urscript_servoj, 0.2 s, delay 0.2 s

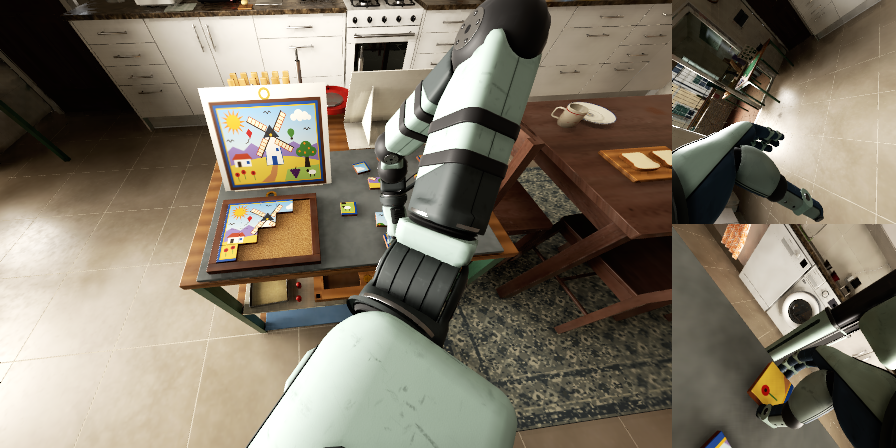R joints 168 42 -42 127 35 -47 157, 154 -413 40, 0 0 -100, -73 68 0, 45, tips 13 10 104, 20 68 105, 6 68 105, -9 34 50. L joints 170 63 37 111 75 -8 -42, 453 378 262, 0 1 -100, -99 -15 0, 81, tips 13 10 103, 18 -89 104, 3 -89 105, -11 -90 102. Torso joints 634. Base. Head -53 55. Camera 95 -59 576, 34 -46 -82, -80 -60 0
servoj([2.9276, 0.7369, -0.7327, 2.2228, 0.6061, -0.8253, 2.7358]) # right
rq_move(111) # right
set_thumb([0.013, 0.010, 0.104]) # right
set_index([0.020, 0.068, 0.105]) # right
set_middle([0.006, 0.068, 0.105]) # right
set_ring([-0.009, 0.034, 0.050]) # right
servoj([2.9682, 1.0967, 0.6447, 1.9391, 1.3070, -0.1436, -0.7387]) # left
rq_move(0) # left
set_thumb([0.013, 0.010, 0.103]) # left
set_index([0.018, -0.089, 0.104]) # left
set_middle([0.003, -0.089, 0.105]) # left
set_ring([-0.011, -0.090, 0.102]) # left
set_torso([0.634])
set_base([0.000, 0.000, 0.0000])
set_head([-0.9302, 0.9602])

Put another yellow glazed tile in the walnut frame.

servoj([2.7851, 0.5807, -0.3137, 2.2777, 0.6244, -0.9014, 2.7881]) # right
rq_move(159) # right
set_thumb([0.014, 0.023, 0.103]) # right
set_index([0.019, 0.062, 0.105]) # right
set_middle([0.005, 0.060, 0.103]) # right
set_ring([-0.009, 0.035, 0.048]) # right
servoj([2.9667, 1.0965, 0.6443, 1.9385, 1.3057, -0.1432, -0.7387]) # left
set_base([0.000, 0.000, 0.0002])
set_head([-0.9272, 0.9601])
